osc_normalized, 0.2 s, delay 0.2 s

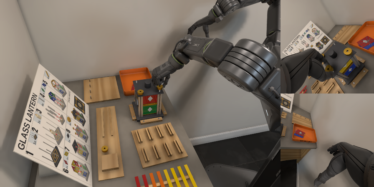R 400 -309 251, 0 0 -100, 95 -32 0, 81, tips 13 -10 103, 18 89 104, 3 90 105, -11 90 102, -24 88 86. L 535 12 175, 0 -1 -100, -96 -28 0, 10, tips 13 -23 104, 13 -55 105, 5 -37 53, -9 -36 47, -18 -35 43. Base. Camera 450 691 695, 19 -75 -64, -97 -23 -1

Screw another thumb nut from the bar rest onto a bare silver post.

[0.000, 0.000, 0.000, 0.000, 0.000, 0.000, -1.00, 0.000, 0.000, 0.000, 0.000, 0.000, 0.000, 0.000, 0.000, 0.000, 0.000, 0.000, 0.000, 0.000, 0.000, 0.000, 0.001, 0.000, -0.030, 0.000, 0.000, 0.000, 1.00, 0.000, 0.000, 0.000, 0.000, 0.000, 0.000, 0.000, 0.000, 0.000, 0.000, 0.000, 0.000, 0.000, 0.000, 0.000, 0.000, 0.000, 0.000]
